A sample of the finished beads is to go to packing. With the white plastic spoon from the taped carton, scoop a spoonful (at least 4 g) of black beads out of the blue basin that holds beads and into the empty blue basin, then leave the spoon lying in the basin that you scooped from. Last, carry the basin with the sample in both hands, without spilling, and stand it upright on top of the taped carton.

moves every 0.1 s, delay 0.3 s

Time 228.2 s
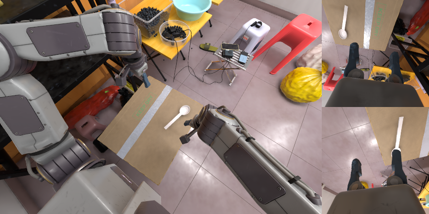C569 R537629274500600500420500560072e549544222 L479604319500600500420500561072e431539289 E537569

hold
B499500504
B497500515
B494500530
B491500545
B488499558
B486499568
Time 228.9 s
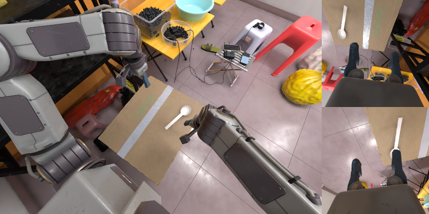C569 R535629275500600500419500558072e548544223 L476604318500600500419500559072e428539287 E537569

B484499574
B484499577
B484499577
B485499573
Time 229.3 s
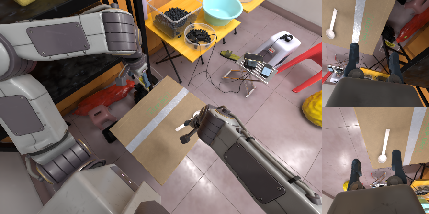C569 R531626275500600500417500556072e546541224 L471601318500600500417500556072e424536285 E537569

B487499565
B489500554
B492500542
B494500527
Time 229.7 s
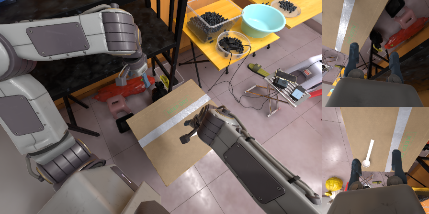C569 R531627275500600500418500557072e546541223 L471601317500600500418500557072e425536285 E538569

B497500512
hold
hold
hold
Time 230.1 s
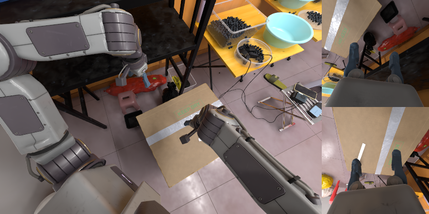C569 R536627275500600500420500560072e549542223 L478602320500600500420500560072e431537290 E538569

hold
hold
hold
hold
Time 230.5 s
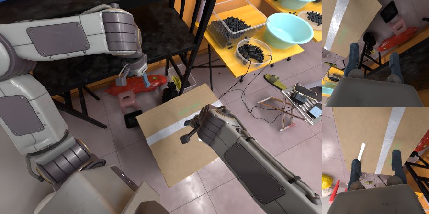C569 R537627275500600500420500561072e549542223 L479602320500600500421500561072e431537291 E537569

R504504500500503499460
R508509500501506499460
R517518500501511498460
R524524500502516497464
R530530500503520496500
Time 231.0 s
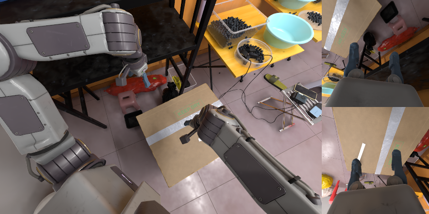C569 R537628275501600500421500562070e550542223 L479602320500600500421500561072e431537291 E537569

R532533500503522495500
R534535499503523495500
R534535499503523495500
R535535499503523495500
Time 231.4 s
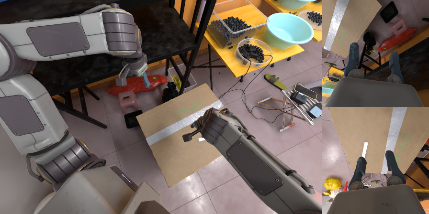C569 R545636275504600502434501575036e554547226 L479602320500600500421500561072e431537291 E537569

R535535499503523495500
R533534499503523495500
R531532499503521495500
R525526499503517496500
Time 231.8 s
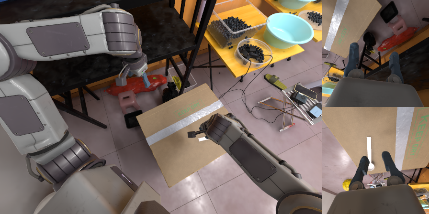C569 R556647275510599503455502589030e559555228 L479602320500600500421500561072e431537291 E537569

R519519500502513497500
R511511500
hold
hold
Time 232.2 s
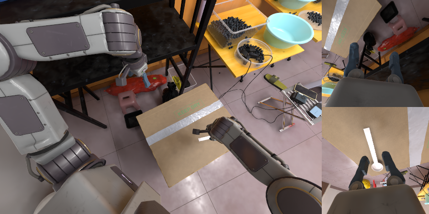C569 R566657275515599503476501597030e562562230 L479602320500600500421500561072e431537291 E537569

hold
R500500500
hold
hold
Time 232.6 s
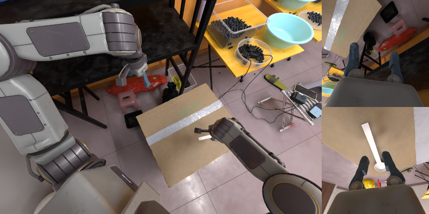C569 R568659275517599503481500598030e562563231 L479602320500600500421500561072e431537291 E537569

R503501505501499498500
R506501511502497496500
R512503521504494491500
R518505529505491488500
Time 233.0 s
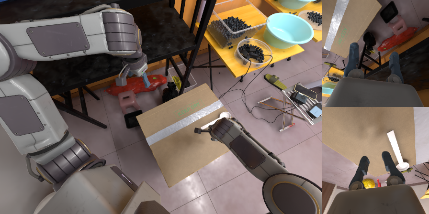C569 R568659275517599503481500598030e562563231 L479602320500600500421500561072e431537291 E537569

R522507536505489485500
R524508539506487483500
R525511537506487483500
R525514533506488483500
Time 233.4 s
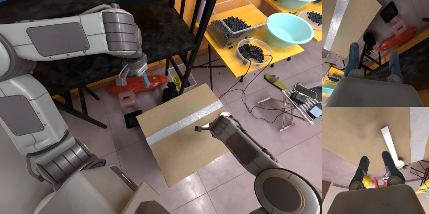C569 R572660281525596508474499597030e558567235 L479602320500600500421500561072e431537291 E537569

R523518526505490486500
R520520519504492489500
R516520513503495493500
R512518508502497496500
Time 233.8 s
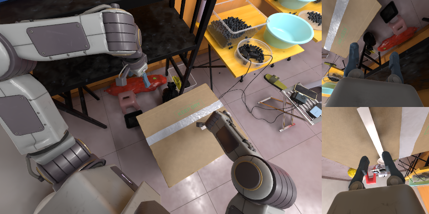C569 R580664293541590518461499592030e552576240 L479602320500600500421500561072e431536291 E537569

R508513505
R506509502501499499500
R503505501
hold
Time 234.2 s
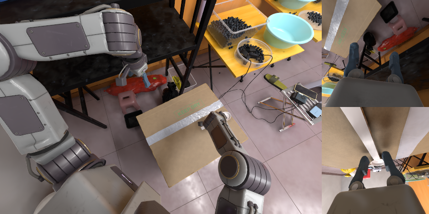C569 R585670297546586523456500590030e551584241 L479602320500600500421500561072e431536291 E537569

hold
R500500500500500500470
hold
hold
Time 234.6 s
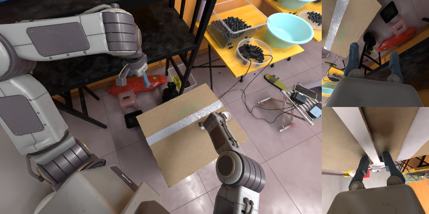C569 R586672298547585524455499589030e551586241 L479602320500600500421500561072e431537291 E537569

hold
hold
hold
hold
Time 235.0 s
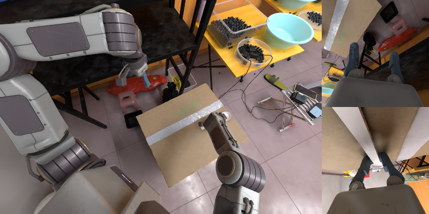C569 R586672298547585524455500589011e551586241 L479602320500600500421500561072e431537291 E537569

hold
hold
R500495500
R500489500
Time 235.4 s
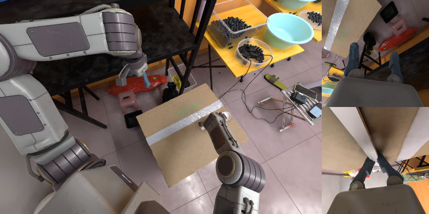C569 R586672298547585524455499589002e551586241 L479602320500600500421500561072e431537291 E537569

R499477499
R498467498500499500500
R494457494500497500500
R490451490500494500500
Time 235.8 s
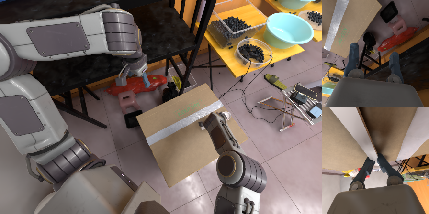C569 R586670298547585524455499589002e551583241 L479602320500600500421500561072e431537291 E537569

R482447482499490500500
R476446476499486500500
R470447469499483500500
R465449466499481500500
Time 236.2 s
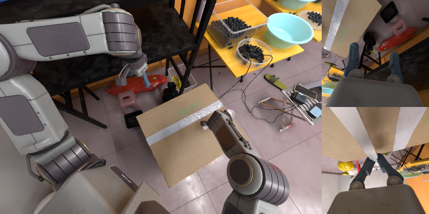C569 R584656296546585526452499588002e553567237 L479602320500600500421500561072e431537291 E537569

R462450463500480501500e501443455
R461451462499479501500e500448450
R461451462499478501500
R461451462499478500500
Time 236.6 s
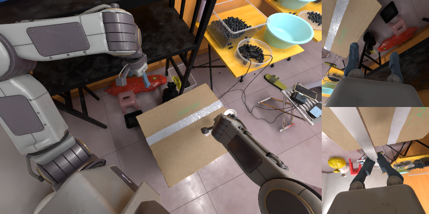C569 R574639286541585534436499577002e553546225 L479602320500600500421500561072e431537291 E537569

R462452463499479500500
R464456465500480500500
R471464471499484500500e502482450
R479474479499488500500e508492463
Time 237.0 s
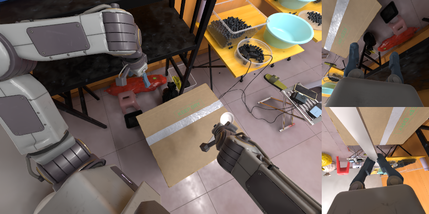C569 R562623274531585543420499560002e551531207 L479602320500600500421500561072e431537291 E537569

R488485488499493500500
hold
hold
hold
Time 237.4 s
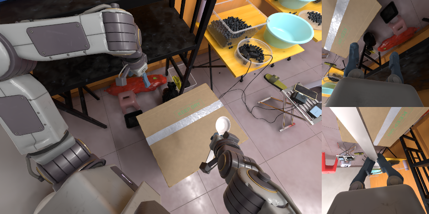C569 R553611265523585547411500545002e553527194 L479602320500600500421500561072e431537291 E537569

hold
E498500
E484499
E458498
E424497
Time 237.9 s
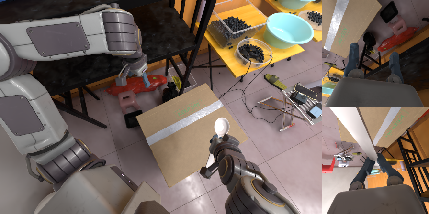C569 R552610264522585547410500543002e553527193 L479602320500600500421500561072e431537291 E537569

E391496
E365495
E349494
E345493
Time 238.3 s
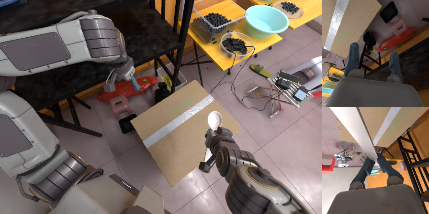C568 R548610270516585550405500531002e558527200 L469602317500600500413500550072e425537281 E523568

E354494
E375495
E406496
E442497
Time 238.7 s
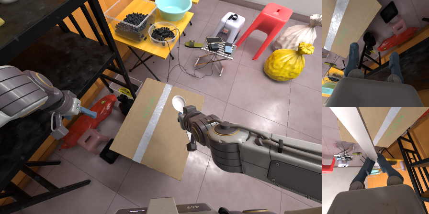C567 R521611285486585550404500473002e568528231 L429603279500600500400500494072e412537225 E488567

hold
hold
hold
hold
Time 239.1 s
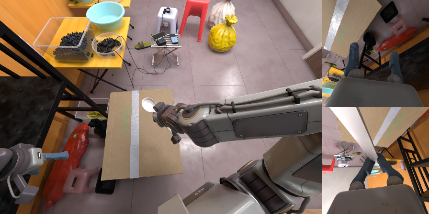C566 R496611290465585539425500434002e562527263 L415602246500600500413500451072e424537190 E469566

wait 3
B502497504
B506491512
B511483522
B516476531
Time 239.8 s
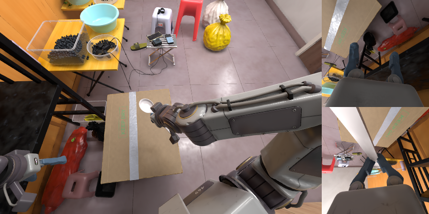C566 R494612293464585538428500431002e561529269 L415604245500600500415500447072e426538190 E468566

B521470540
B526465548
B530460556
B533455563
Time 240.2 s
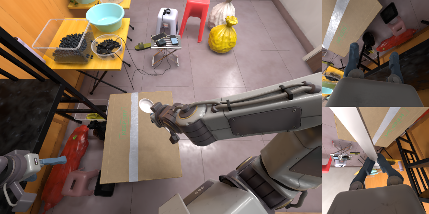C565 R492610297462585536430500428002e559527278 L415602246500600500417500444072e429537192 E468566

B537450569
B540447574
B542444578
B544442581
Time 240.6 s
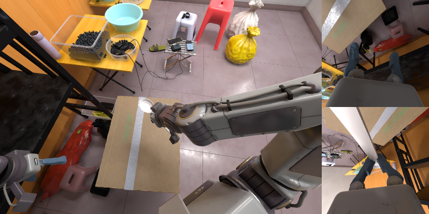C566 R496616297462585536431500427002e564533280 L420608245500600500418500443072e436542191 E468566

B546441583
B546440584
B546440584
B545441583
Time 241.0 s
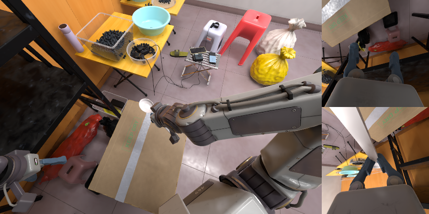C565 R493613298462585535432500427002e561529282 L418604245500600500418500442072e434539191 E468566

B544443581
B542445578
B540447573
B537451568
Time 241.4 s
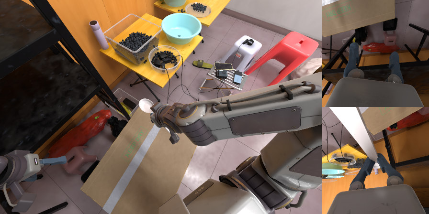C566 R492613298462585536431500427002e559530281 L416605246500600500418500443072e432539192 E468566

B533455562
B529460555
B525465547
B520471539
